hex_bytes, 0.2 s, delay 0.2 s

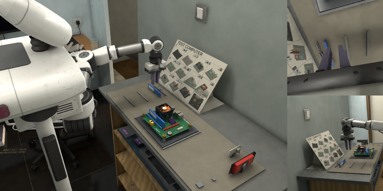R 61 694 1196, -1 100 0, -86 -1 -51, 18. Base. Camera 827, 0 55 84, 100 0 0

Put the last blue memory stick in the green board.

70876D943800800800D61800800800
